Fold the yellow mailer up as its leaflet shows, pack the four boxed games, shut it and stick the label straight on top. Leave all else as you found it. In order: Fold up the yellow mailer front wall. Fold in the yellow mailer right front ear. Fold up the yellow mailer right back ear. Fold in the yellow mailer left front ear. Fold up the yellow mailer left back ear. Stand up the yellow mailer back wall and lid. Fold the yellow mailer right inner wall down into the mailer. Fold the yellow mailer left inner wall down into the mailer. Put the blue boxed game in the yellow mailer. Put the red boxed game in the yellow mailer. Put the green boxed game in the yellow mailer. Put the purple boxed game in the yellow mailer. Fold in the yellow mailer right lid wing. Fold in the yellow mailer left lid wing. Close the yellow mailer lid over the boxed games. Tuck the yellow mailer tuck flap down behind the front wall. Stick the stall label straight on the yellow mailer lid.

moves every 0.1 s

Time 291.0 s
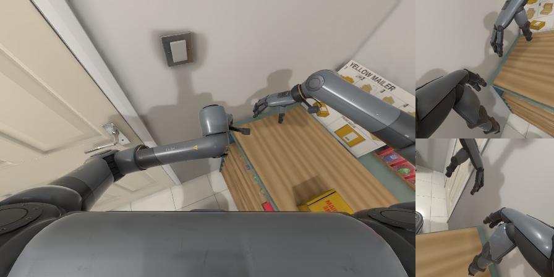C558 R568615350500600500408500540094t517491623i529602625m506602625r482602621e624561262 L521618327514599492479495402084t517504623i528403625m506403625r483403621e425598283 E500558

L501500500 B500500521
R501500499 B500500513
R502500499 L502500499 B500500506
B495500505
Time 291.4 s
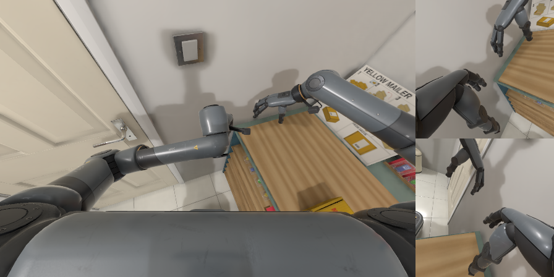C558 R568615350500600500408500540094t517491623i529602625m506602625r482602621e625561261 L521618327514599492479495402084t517504623i528403625m506403625r483403621e426598284 E500558

B485500510
B473499519
B462499527
R497497495 L498497495 B453499532
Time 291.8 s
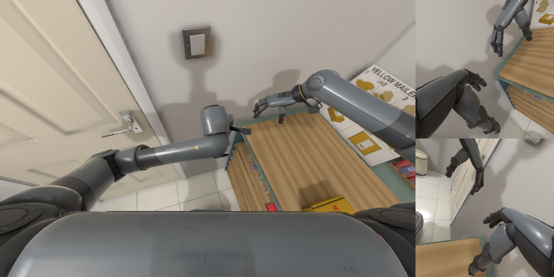C559 R568615349500600499408500540094t517491623i529602625m506602625r482602621e624561260 L522618327513599492479495402084t517504623i528403625m506403625r483403621e426598283 E500558

R498498497 B445498536
L500499498 B440498542
B437497543
B435497543
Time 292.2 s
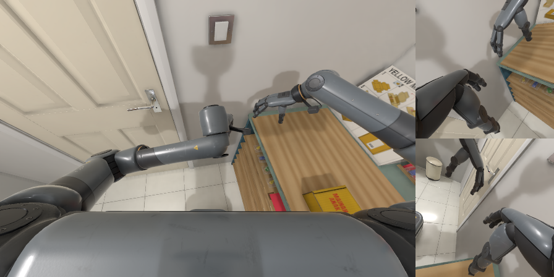C558 R568615350500600500408500540094t517491623i529602625m506602625r482602621e625561261 L522618327513599492479495402084t517504623i528403625m506403625r483403621e426598284 E500558

B436497543
B439498540
B444498537
L501501502 B451498533
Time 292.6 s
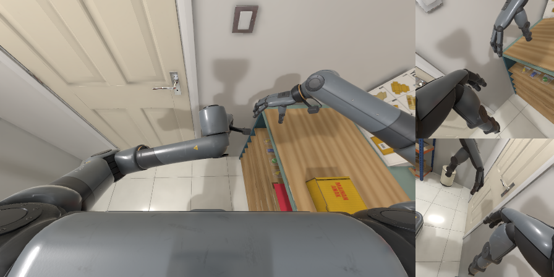C558 R568615350500600500408500540094t517491623i529602625m506602625r482602621e625561262 L522618327514599493479496402084t517504623i528403625m506403625r483403621e426598285 E500558

B460499527
B470499519
B481499512
R502501502
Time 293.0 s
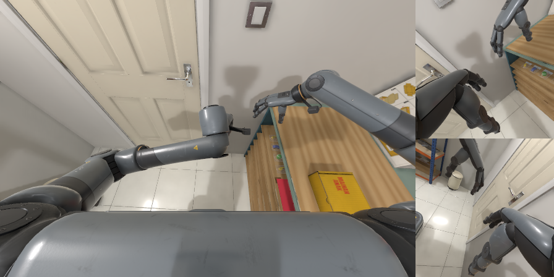C558 R568615350500600500408500540094t517491623i529602625m506602625r482602621e625561262 L521617327514599493479496402084t517504623i528403625m506403625r483403621e426598286 E500558

L501501503 B500500495
R501502503 B503500487
B504500478
L501499498 B505499468
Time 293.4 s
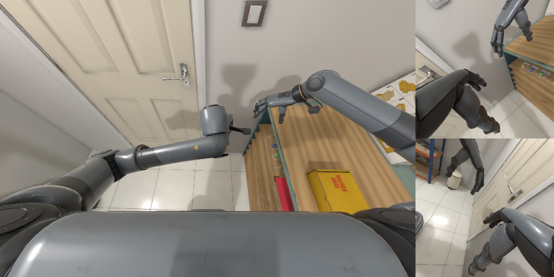C558 R568615349500600500408500540094t517491623i529602625m506602625r482602621e625561259 L522618327514599492479495402084t517504623i528403625m506403625r483403621e427598285 E500558

R501499498 B506499459
L502500499 B508499452
R501500500500501500500 B509499446
R501501501 B510499440
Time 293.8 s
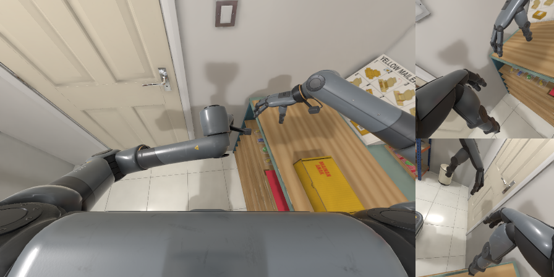C558 R568615350500600500409500540094t517491623i529602625m506602625r482602621e625561261 L522618327513599493479496402084t517504623i528403625m506403625r483403621e427598285 E500558

B511499434
B512499429
R501499499 B512499425
B513499422
